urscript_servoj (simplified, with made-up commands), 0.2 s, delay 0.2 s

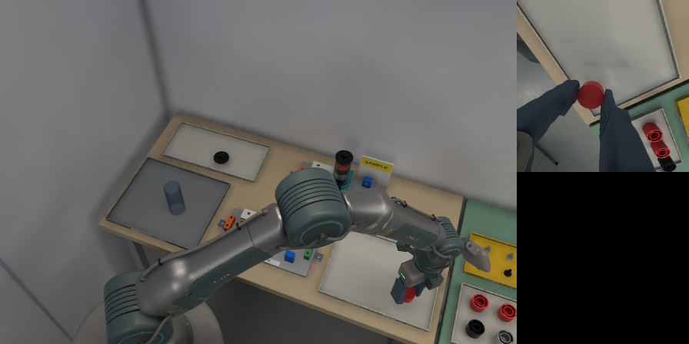R joints 43 49 85 0 46 82, 495 -434 77, 0 0 -100, 82 -57 0, 38. Torso joints 249. Base. Camera -148 -421 1261, 50 35 -79, 55 -84 -2
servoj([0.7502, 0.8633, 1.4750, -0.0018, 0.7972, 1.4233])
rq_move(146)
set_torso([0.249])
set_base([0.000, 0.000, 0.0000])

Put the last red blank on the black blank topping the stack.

servoj([0.6183, 0.6584, 1.7444, -0.0004, 0.7406, 1.5523])
rq_move(255)
set_base([0.000, 0.000, -0.0001])
